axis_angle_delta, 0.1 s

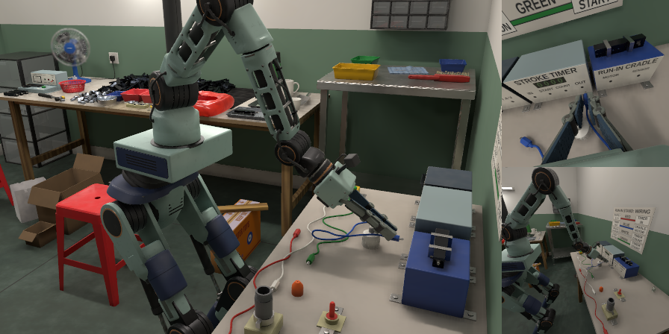R 631 23 842, 77 19 -61, 24 -97 0, 12. Camera 906 -906 1359, -53 77 -36, 83 56 -2

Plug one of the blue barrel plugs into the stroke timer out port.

position: 0.0 0.3 -0.5; rotation: 0.04 0.01 1.00 0.7; gripper: 0.0
